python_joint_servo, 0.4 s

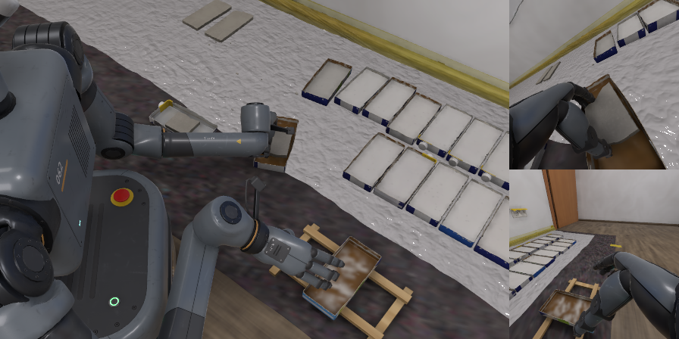R joints 27 36 -69 116 -17 -90 137, 522 -43 226, 50 33 -80, 66 -75 10, 96, tips 17 -13 122, 29 106 123, 6 107 125, -18 107 121. L joints 4 12 1 76 -26 -70 84, 504 454 30, 4 1 -100, -24 -97 -2, 83, tips 17 3 123, 28 -96 124, 6 -96 125, -14 -42 56. Torso joints 7. Camera 353 -541 1095, 7 64 -77, 99 -11 0
right.servo_j([0.478, 0.629, -1.198, 2.027, -0.295, -1.571, 2.391])
right.gripper.move(0.096)
right.move_thumb(0.017, -0.013, 0.122)
right.move_index(0.029, 0.106, 0.123)
right.move_middle(0.006, 0.107, 0.125)
right.move_ring(-0.018, 0.107, 0.121)
left.servo_j([0.065, 0.206, 0.024, 1.330, -0.459, -1.225, 1.460])
left.gripper.move(0.083)
left.move_thumb(0.017, 0.003, 0.123)
left.move_index(0.028, -0.096, 0.124)
left.move_middle(0.006, -0.096, 0.125)
left.move_ring(-0.014, -0.042, 0.056)
torso.move(0.007)

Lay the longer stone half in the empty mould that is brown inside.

right.move_index(0.029, 0.106, 0.124)
left.servo_j([0.071, 0.205, 0.020, 1.292, -0.465, -1.196, 1.481])
left.gripper.move(0.068)
left.move_thumb(0.018, -0.019, 0.124)
left.move_index(0.027, -0.084, 0.125)
left.move_middle(0.006, -0.086, 0.124)
left.move_ring(-0.013, -0.042, 0.056)
